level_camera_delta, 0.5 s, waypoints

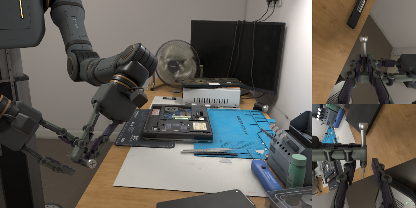R -166 272 516, 67 68 30, -44 69 -58, 36. L -138 260 502, -44 68 -58, -66 -69 -31, 13. Camera 427, 0 30 95, 100 0 0

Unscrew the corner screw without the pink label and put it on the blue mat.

R501500500500500500500 L502501500502499500487
